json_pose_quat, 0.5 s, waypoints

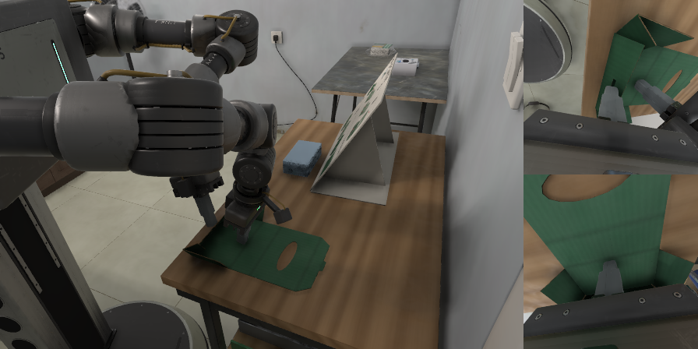R 455 0 15, -22 10 -97, -38 -92 -1, 0. L 381 30 39, 26 -29 -92, 88 -33 35, 0. Camera 568 -558 536, -9 84 -54, 100 6 -7
{"right": {"position": [0.455, 0.000, 0.015], "rotation": [0.026, -0.974, 0.194, 0.116], "gripper": 0.000}, "left": {"position": [0.381, 0.030, 0.039], "rotation": [0.196, 0.814, 0.547, 0.028], "gripper": 0.000}}

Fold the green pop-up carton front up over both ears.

{"right": {"position": [0.454, -0.001, 0.010], "rotation": [0.025, -0.974, 0.194, 0.117]}, "left": {"position": [0.391, 0.026, 0.030], "rotation": [0.201, 0.813, 0.546, 0.030]}}
